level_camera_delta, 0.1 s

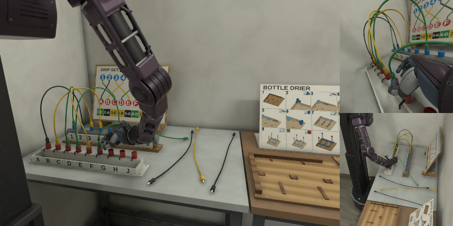R -269 345 782, -83 52 -20, -30 -13 94, 11, tips 15 23 90, 14 56 92, 5 36 62, -9 34 55, -18 33 50. Base. Camera 420, 0 27 96, 100 1 0

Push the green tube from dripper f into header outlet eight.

R527483485500501499501t500500500i500500500m500500500r500500500l500500500 B500500500
